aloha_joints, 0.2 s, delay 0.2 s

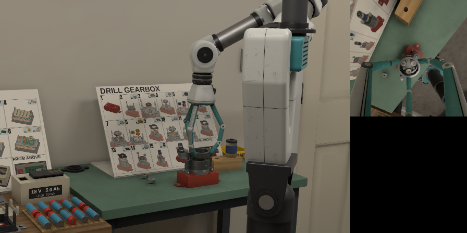R joints 19 115 -40 128 -82 60 62, 278 -413 102, 0 0 -100, -78 62 0, 59, tips 0 -35 198, 31 19 199, -31 19 199. Torso joints 387. Base. Camera -153 1188 500, 30 -94 -18, -95 -31 4
[0.323, 2.011, -0.696, 2.232, -1.440, 1.040, 1.081, 0.34, 0.000, -0.035, 0.198, 0.031, 0.019, 0.199, -0.031, 0.019, 0.199, 0.387, 0.000, 0.000, 0.000]

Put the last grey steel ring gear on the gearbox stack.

[0.308, 1.992, -0.699, 2.227, -1.464, 1.032, 1.093, 0.25, 0.000, -0.014, 0.193, -0.001, 0.000, 0.188, 0.002, 0.002, 0.188, 0.387, 0.000, 0.000, 0.000]
